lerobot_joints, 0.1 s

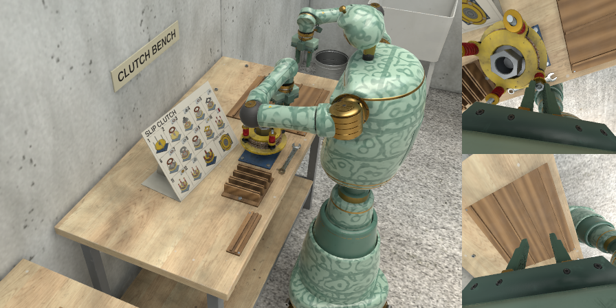R joints 119 80 -112 119 -121 109 -76, 369 -390 216, 0 0 -100, -98 20 0, 43. L joints 83 6 -84 106 122 -120 -74, 337 -41 162, -1 0 -100, -56 -83 0, 16. Torso joints 406. Base. Camera -143 1514 1273, 32 -71 -63, -91 -41 -1
{"right_j1.pos": 119.0, "right_j2.pos": 80.0, "right_j3.pos": -112.2, "right_j4.pos": 118.8, "right_j5.pos": -120.5, "right_j6.pos": 109.5, "right_j7.pos": -75.8, "right_grip.pos": 39, "left_j1.pos": 82.7, "left_j2.pos": 6.2, "left_j3.pos": -84.3, "left_j4.pos": 106.3, "left_j5.pos": 121.6, "left_j6.pos": -120.4, "left_j7.pos": -73.7, "left_grip.pos": 14, "t1.pos": 405.8, "forward.pos": 0.0, "left.pos": 0.0, "turn_left.pos": 0.0}

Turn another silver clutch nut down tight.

{"right_j1.pos": 118.8, "right_j2.pos": 79.9, "right_j3.pos": -112.2, "right_j4.pos": 118.8, "right_j5.pos": -120.5, "right_j6.pos": 109.3, "right_j7.pos": -75.7, "right_grip.pos": 39, "left_j1.pos": 77.6, "left_j2.pos": 5.8, "left_j3.pos": -80.0, "left_j4.pos": 106.4, "left_j5.pos": 121.8, "left_j6.pos": -127.6, "left_j7.pos": -98.6, "left_grip.pos": 0, "t1.pos": 406.8, "forward.pos": 0.0, "left.pos": 0.0, "turn_left.pos": 0.0}
